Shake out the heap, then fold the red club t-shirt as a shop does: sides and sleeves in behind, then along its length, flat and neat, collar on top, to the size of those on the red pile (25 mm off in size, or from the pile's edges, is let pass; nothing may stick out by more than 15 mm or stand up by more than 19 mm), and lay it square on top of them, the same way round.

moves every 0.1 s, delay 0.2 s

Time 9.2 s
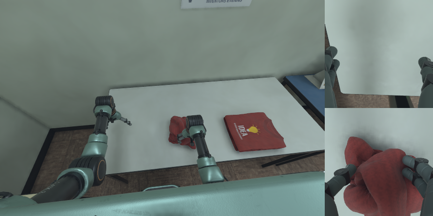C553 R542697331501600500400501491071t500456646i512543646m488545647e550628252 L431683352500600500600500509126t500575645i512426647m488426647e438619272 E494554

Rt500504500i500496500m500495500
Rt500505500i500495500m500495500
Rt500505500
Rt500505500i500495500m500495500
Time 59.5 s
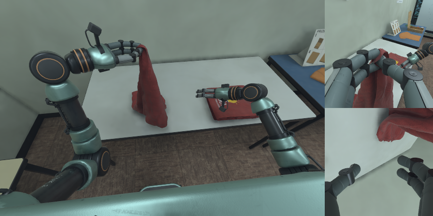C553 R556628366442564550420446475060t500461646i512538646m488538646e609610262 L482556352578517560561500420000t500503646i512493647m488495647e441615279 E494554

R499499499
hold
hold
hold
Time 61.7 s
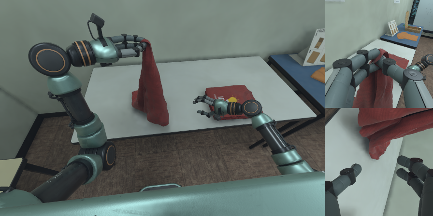C553 R550637353423548542464413533057t500463646i512537646m488537647e611611251 L485552353580517557558500419000t500503646i512493647m488495647e446612283 E494554

R495506489489506512500 L502496499
R494506489489506512500t500501500 L502496499500501499500
R494506489490506512500t500500499i500499500m500499500 L502496499
R494506489490507512500t500500499 L501496499
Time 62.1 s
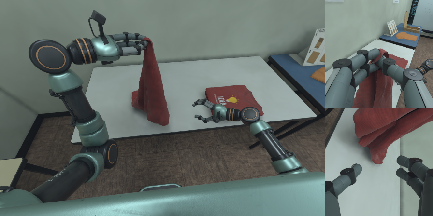C553 R547639349419541543482414549056t500463646i512536646m488536647e610611246 L487551353581518557557500418000t500503646i512493647m488495647e448611285 E494554

R495505489489507512500t500499500 L501496498
R495505488489506512500t500500501 L502496498500501500500
R494505488490506511500t500504500i500497500m500497500 L502496498
R494506489489507512500t500501500i500499500m500499500 L502497499
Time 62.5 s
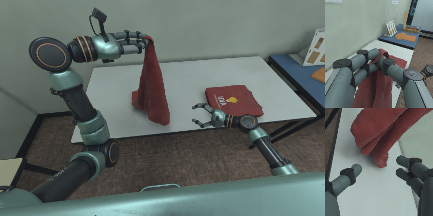C553 R545642345417534545500421561056t500463645i512536647m488536647e609613241 L487550353581517556557500418000t500503646i512493647m488495647e449610285 E494554

R494506489489507512500 L501497499
R494506489490506512500t500499500 L501496499500501500500
R494506489490506512500 L502496498
R494505489489506512500 L502496499
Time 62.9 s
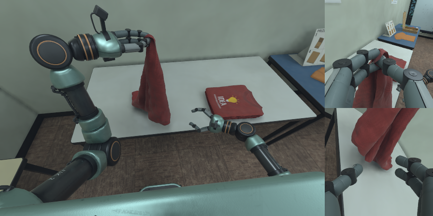C553 R543645341416526548522435573053t500465645i512535647m488535647e606614236 L489548353582517555556500417000t500503646i512493647m488495647e451609286 E494554

R495506488489506511500 L502496499
R494506488489507512500t500501500i500499500m500499500 L502496499501501500500
R494506488489507512500 L502496498
R494505489490507512500 L502496498
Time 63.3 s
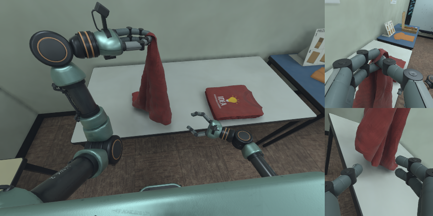C553 R541647336417519552538451579053t500465645i512535647m488535647e603615230 L490547353582518554555500417000t500503646i512493647m488495647e452608287 E494554

R494505489490506511500 L502496499
R494506489489506512500t500501500m500499500 L502496499500501500500
R494506489489506512500i500499500 L502496499
R494506489489507512500 L501496499
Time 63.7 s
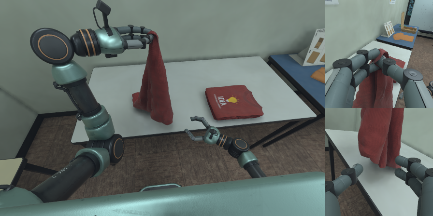C553 R539650332420514558553472580052t500465645i512534647m488534647e598617224 L491546353583517554555500416000t500503646i512493647m488495647e454607288 E494554

R494505488489507512500 L502496498
R492506490491506512500 L502496498500501500500
R480510498498503511500t500504499i500497499m500497499 L502496498
R467514507504500510500t500502500i500498500m500498500 L501497499
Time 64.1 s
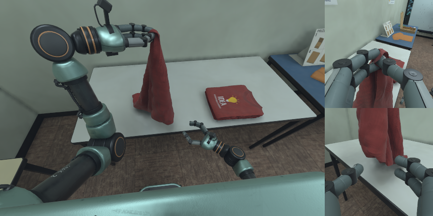C553 R536653328424509564564495577051t500466645i512533647m488533647e593617218 L492545353583518553554500416000t500503646i512493647m488495647e455606289 E494554

R458516512508498510500t500506499i500495499m500495499 L500498500
R458516512509498510500t500500501i500499500m500499500 L500497500
R459516511509498510500t500504500i500497500m500497500 L501497499
R461515510508498510500t500498501i500501501m500501501 L502496498
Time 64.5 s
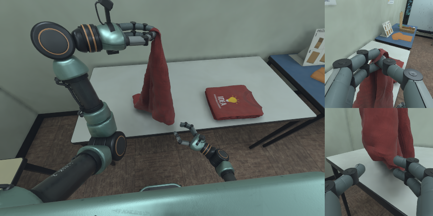C553 R523658331423494564564500577044t500470645i512530646m488530646e576624222 L493544354583518552553500415000t500503646i512493647m488495647e456605290 E494554

R475509506505499506500 L502497498
R491503501m500501500
Rt500499500
hold
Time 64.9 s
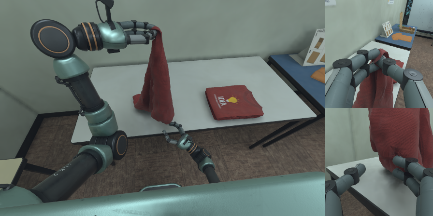C553 R510663335424479562563500578044t500469646i512530647m488530647e561629234 L494543353583518552553500415000t500503646i512493647m488495647e458604290 E494554

L500499498
hold
R500500500
hold
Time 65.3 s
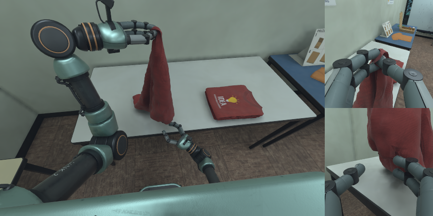C553 R510663335424479562563500578045t500469646i512531647m488530646e561629235 L494543353583518552553500415000t500503646i512493647m488495647e458604290 E494554

hold
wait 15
R496502502
R491505504
R489506505
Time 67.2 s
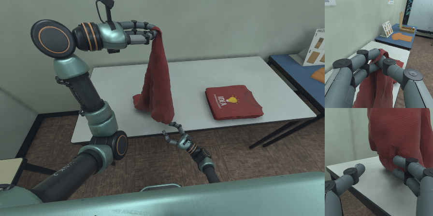C553 R510664335424479562563500578045t500469646i512531647m488530646e561629235 L494543353583518552553500415000t500503646i512493647m488495647e458604290 E494554

R488505506501499500500
R486501508
R483497511
R482495512500499500500
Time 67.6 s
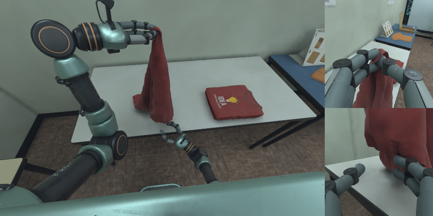C553 R506666337424479561563500578045t500469646i512531647m488530646e558629239 L494543353583518552553500415000t500503646i512493647m488495647e458604290 E494554

R481495513500498501500
R482496513
R482496514500499500500
R482495513501499500500
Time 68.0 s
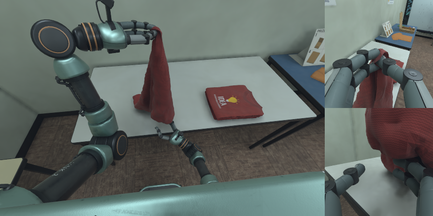C553 R499665342423478560561500579045t500469646i512531647m488530646e553629245 L494543353583518552553500415000t500503646i512493647m488495647e458604290 E494554

R482494512i500499500
R488491507501499501500
R495486503502499503500t500501500m500499500
R499484500503499504500
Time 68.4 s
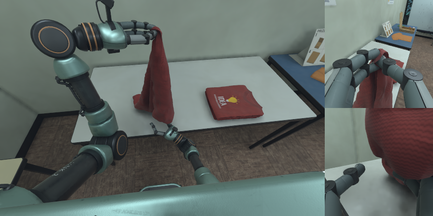C553 R492664348422477559560500580045t500469646i512531647m488530646e549628252 L494543353583518552553500415000t500503646i512493647m488495647e458604290 E494554

R499484500503500503500i500499500m500499500
R498484500502500503500
R498484500502500503500t500501500
R498483500503500504500m500499500
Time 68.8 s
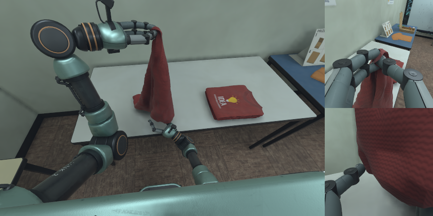C553 R490658349423472557559500580044t500469646i512530647m488530646e548628252 L494543353583518552553500415000t500503646i512493647m488495647e458604290 E494554

R499485500503500504500
R499489500
hold
hold
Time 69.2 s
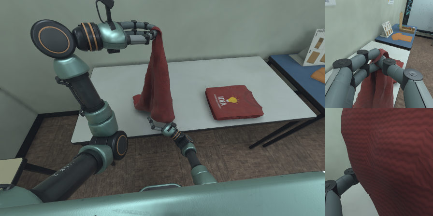C553 R489652350424467556559500580043t500470646i512529647m488529646e547628251 L494543353583518552553500415000t500503646i512493647m488495647e458604290 E494554

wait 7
R501498498t500503499i500497499m500498500
R501496498500501500500t500511497i500492498m500493498
Rt500505500i500495500m500495500
Rt500503501i500496501m500496501
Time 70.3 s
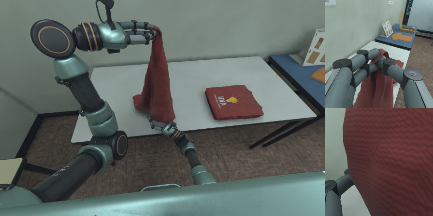C553 R489650350425465556559500580041t500471646i512529647m488529646e546628251 L494543353583518552553500415000t500503646i512493647m488495647e458604290 E494554

Rt500502501i500497501m500497501
Rt500504500i500495500m500496500
Rt500505500i500495500m500495500
Rt500504500i500495500m500495500
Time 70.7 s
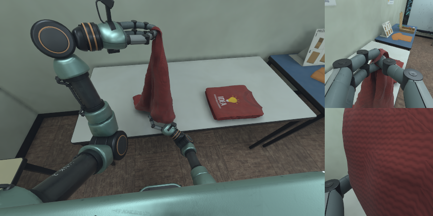C553 R489650350425466557560500580031t500476645i512524647m488524647e546628250 L494543353583518552553500415000t500503646i512493647m488495647e458604290 E494554

Rt500504500i500495500m500495500
Rt500504500i500495500m500495500
Rt500504500i500495500m500495500
Rt500504500i500495500m500495500
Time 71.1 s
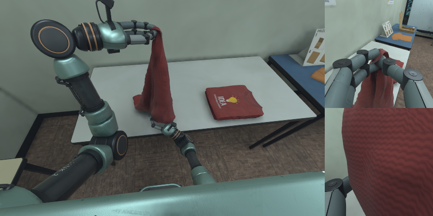C553 R489650350425466556560500580019t500482645i512517647m488518647e546628250 L494543353583518552553500415000t500503646i512493647m488495647e458604290 E494554

Rt500504500i500495500m500495500
Rt500504500i500495500m500495500
Rt500504500i500495500m500495500
Rt500504500i500495500m500495500
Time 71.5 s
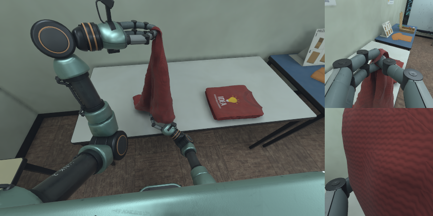C553 R489650350425466556560500580008t500487645i512512647m488512647e546628250 L494543353583518552553500415000t500503646i512493647m488495647e458604290 E494554

Rt500504500i500494500m500495500
Rt500504500i500494500m500494500
Rt500505500i500494499m500494499
Rt500506500m500493499
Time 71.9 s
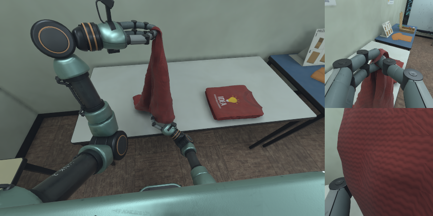C553 R489650350425466556560500580000t500491645i512507647m488507647e546628250 L494543353583518552553500415000t500503646i512493647m488495647e458604290 E494554

Rt500509496i500492496m500492496
Rt500521488i500482491m500482491
Rt500531480i500474485m500474485
Rt500532478i500473484m500473484
hold
Rt500531479i500474485
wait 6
R511491496495499498500 L497500499500499500500
R522483494490498496500 L493501499
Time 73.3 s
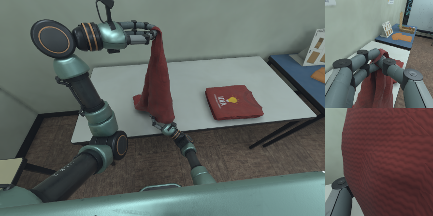C553 R489650350425466556560500580000t500493646i512502647m488505647e546628250 L494543353583518552553500415000t500503646i512493647m488495647e458604290 E494554

R528479492488498495500 L491501499500499500500
R528479492488498495500 L492500499500499501500
R528480492487498495500 L492501501500498501500
R528480493487498495500 L492501501
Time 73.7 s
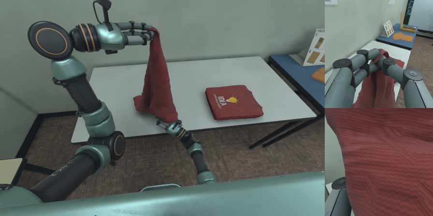C553 R495646348423474558559505581000t500493646i512502647m488505647e551629241 L492544353583518553554500416000t500503646i512493647m488495647e454605290 E494554

R527479493487498496500 L492502501499498500500
R526479493488498496500 L492501500499498501500
R527480493488498496500 L491501500
R526480494488499496500 L491501500500499501500
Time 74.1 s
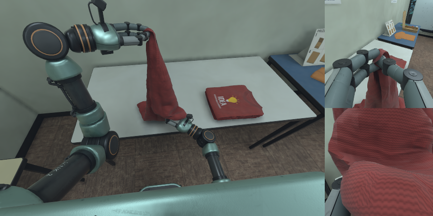C553 R508637345419492559557517581000t500493646i512502647m488504647e562628233 L488545354581519555556500417000t500503646i512493647m488495647e450606290 E494554

R521477501489501497500m500474485 L489501501499497501500
R517474508490503499500 L486500502499496501500
R514473512491504500500 L484500502499496501500
R514473513491504500500 L483501502499496501500
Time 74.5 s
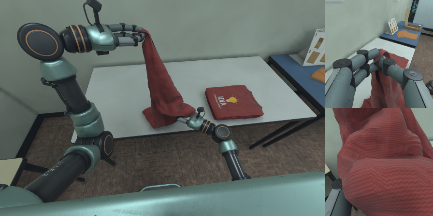C553 R518629344419507558557527578000t500493646i512502647m488504647e578626231 L484546355579521557558500419000t500503646i512493647m488495647e444606291 E494554

R514473513491505500500 L483501502499496502500
R514473512491505500500 L485500502499496502500
R515472512491505500500 L485500501499496502500
R515472512491504500500 L484500501499496501500
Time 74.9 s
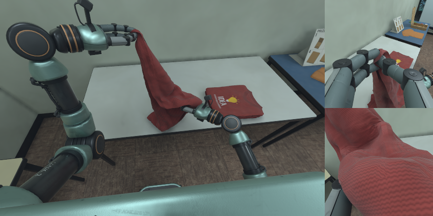C553 R524619349422515561561536570000t500493646i512502647m488504647e589624238 L478547357576524561563500422000t500503646i512493647m488495646e436606290 E494554

R515472512491504500500 L484501502499495501500
R514472513491505500500 L484501502498495501500
R514473512492505500500 L484501502498496502500
R514473512492505500500 L484500502499496502500
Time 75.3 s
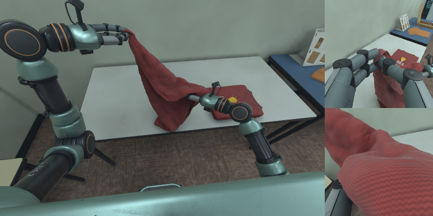C553 R531607355426523563565545561000t500493646i512502647m488504647e601618247 L471547358571526565568500426000t500503646i512493647m488496646e428605290 E494554

R515472512491504500500 L484500502499496501500
R513472512491504500500 L484500502499496501500
R509471512494504500500 L482501503499495502500
R503468511496504500500 L481502504498495502500
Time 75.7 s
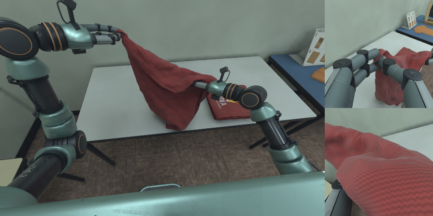C553 R537597361430531564569552551000t500493646i512502647m488504647e610610258 L465548360566529569572500431000t500503646i512493647m488496646e421604289 E494554

R500467510497504499500 L480503504498495502500
R499466510497504499500 L480503504498495501500m500523487
R500466511497504500500 L479503504498494501500
R500466511498503500500 L480503504498494502500
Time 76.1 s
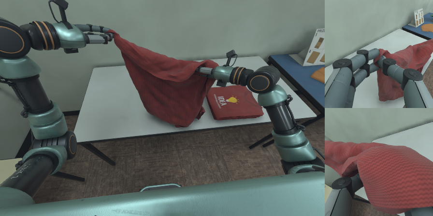C553 R539586365433536565571555544000t500493646i512502647m488504647e610607269 L458549362562533572576500435000t500503646i512493647m488496646e414602288 E494554

R501467511498503500500 L481502504498495502500
R501467510498504500500 L481502505498495502500
R500467510497504500500 L481502505498495501500
R500467510497504500500 L480503504497494501500
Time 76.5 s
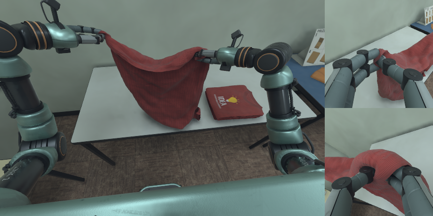C553 R540573370436539567574556538000t500493646i512502647m488504647e603605283 L450551364555536575581500441000t500503646i512493647m488496646e408600286 E494554

R500467511498504500500 L480503504497494502500
R500469510498504500500 L482503504498495502500
R501479506 L489501502
hold
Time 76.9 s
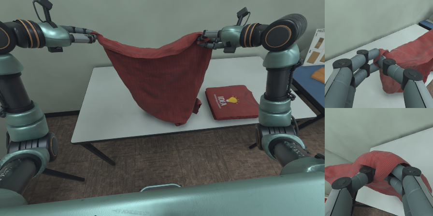C553 R540558376440541569576558531000t500493646i512502647m488504647e595600296 L441552367547541578586499448000t500503646i512493647m488496646e403598284 E494554

R501499498
hold
hold
hold
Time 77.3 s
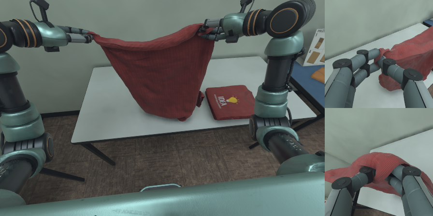C553 R540553378442542569576558528000t500493646i512502647m488504647e591597301 L438553368545542579587500450000t500503646i512493647m488496646e401597283 E494554

hold
hold
L500499498
hold
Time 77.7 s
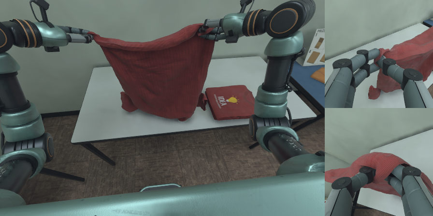C553 R540553378442542569576558529000t500493646i512502647m488504647e591597301 L438553368545542579587500450000t500503646i512493647m488496646e401597283 E494554

hold
hold
hold
hold
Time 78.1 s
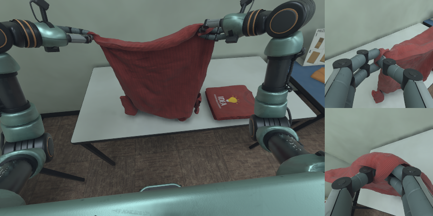C553 R540553378442542569576558529000t500493646i512502647m488504647e591597301 L438553368545542579587500450000t500503646i512493647m488496646e401597283 E494554

hold
hold
hold
hold
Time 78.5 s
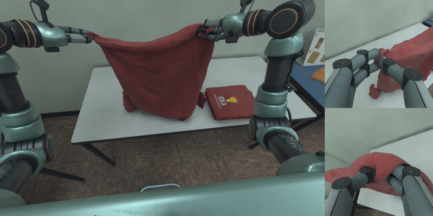C553 R540553378442542569576558529000t500493646i512502647m488504647e591597301 L438553368545542579587500450000t500503646i512493647m488496646e401597283 E494554

hold
R500497498 L500498499
R500493498e498494502 L500494499e502495501
R500487499e498488501 L500487498e502489501
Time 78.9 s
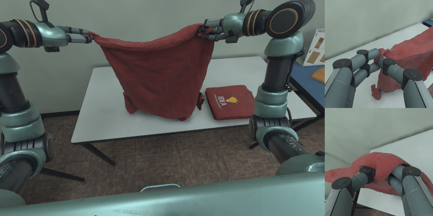C553 R540553378442542569576558529000t500493646i512502647m488504647e591597301 L438553368545542579587500450000t500503646i512493647m488496646e401597283 E494554

R500481499e499482500 L500481498e501482500
R501477498e498478501 L500476498e502478501
R501471498e498474504 L500471498e502474504
R500472498e497474504 L500472498e502475504
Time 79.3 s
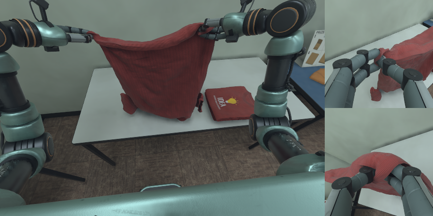C553 R540553378442542569576558529000t500493646i512502647m488504647e591597301 L438553368545542579587500450000t500503646i512493647m488496646e401597283 E494554

R500475498e497476503 L500475499e502477503
R500476499e498477502 L500476499e502477502
R500476498e498477502 L500476498e502478502
R500479498e498480501 L500479498e501480500
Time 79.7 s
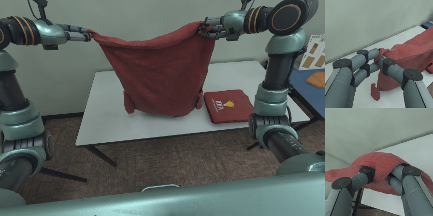C553 R540551378442542569576558529000t500493646i512502647m488504647e590595302 L438552368545542579587500450000t500503646i512493647m488496646e401595285 E494554

R501478498500500500500e499479501 L500478498e501479501
R501479498e499479500 L500479498e502480500
R500479498e499479500 L500479498e502479500
R500478498e498478500 L500477498e502478501
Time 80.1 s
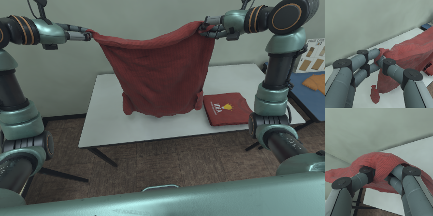C553 R540551378442542569576558529000t500493646i512502647m488504647e591596302 L438551368545542579587500450000t500503646i512493647m488496646e401596285 E494554

R500477499e498478501 L500476498e502478501
R500477499e498478501 L500477498e502478502
R500477498e498478501 L500478499e502479501
R501478498e499478500 L499478499e502479500
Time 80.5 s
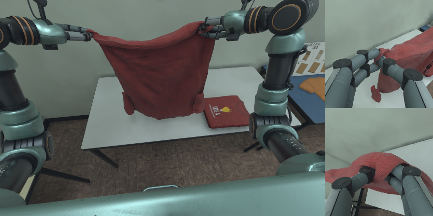C553 R540551377442543569576558528000t500493646i512502647m488504647e591595302 L438551368545542579587500450000t500503646i512493647m488496646e401595284 E494554

R501482498e500481498 L500482498e501481498
R500489498e500487497 L500489498e501488497
R500494498 L500494498
hold
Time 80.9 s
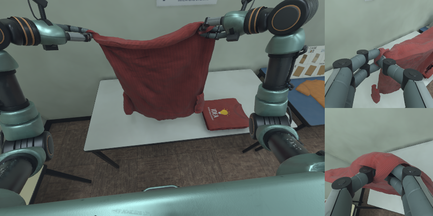C553 R540552378442543569576558528000t500493646i512502647m488504647e591596302 L438552368545542579587500450000t500503646i512493647m488496646e401597284 E494554

hold
hold
hold
hold
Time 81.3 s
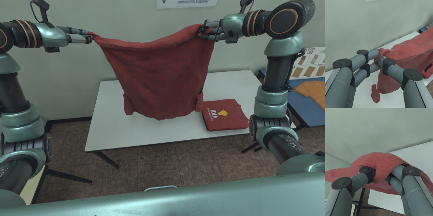C553 R540553378442542569576558529000t500493646i512502647m488504647e591597301 L438553368545542579587500450000t500503646i512493647m488496646e401597283 E494554

hold
R501496498 L499496498
R504484503 L496484502
R507470508 L493470507500499501500
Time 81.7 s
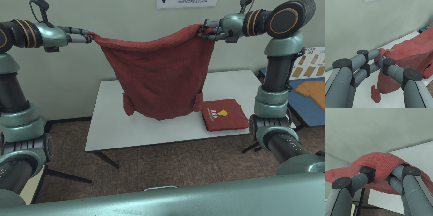C553 R540553377442542569576558528000t500493646i512502647m488504647e591597301 L438553368545542579587500450000t500503646i512493647m488496646e401597283 E494554

R508463510 L492463510
R507463510 L492462510
R506463506500500500500 L493463505500500500500
R505465501 L494465499
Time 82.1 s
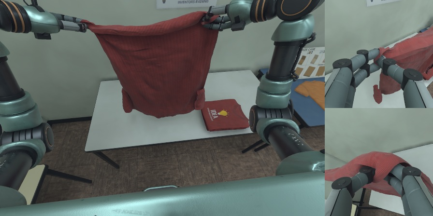C553 R542545380442542569576558529000t500493646i512502647m488504647e590589308 L436545370545542579587500451000t500503646i512493647m488496646e403590291 E494554

R503477497 L497477496
R501496498 L499496498
R499539507 L500539507
R498575516 L500575516
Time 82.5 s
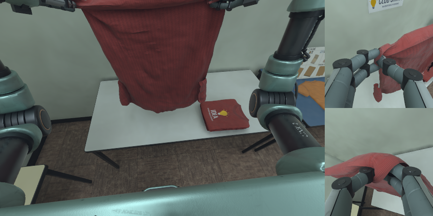C553 R544531382441543569576558529000t500493646i512502647m488504647e587579313 L433531372545543579587500451000t500503646i512493647m488496646e404579297 E494554

R498566514 L499566514
R499521503 L499521504
R501463488 L501464488
R503421476 L502422476
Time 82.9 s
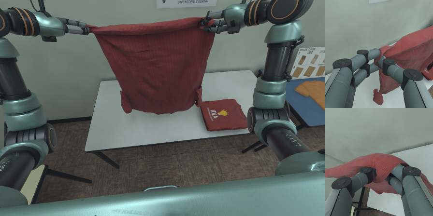C553 R543552387441543569576558528000t500493646i512502647m488504647e589593305 L433552377545543579587500451000t500503646i512493647m488496646e404594288 E494554

R503412473 L502412473
R502448482 L502447482
R500501499 L501501498
R499554516 L499554516
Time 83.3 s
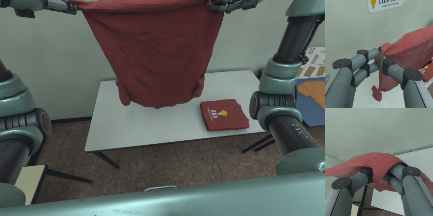C553 R544529381442542569576558529000t500493646i512502647m488504647e587578314 L434529371544542579587501451000t500503646i512493647m488496646e403579297 E494554

R498588525 L497588526
R498572519 L497571519
R500528505
R501468488 L501469488
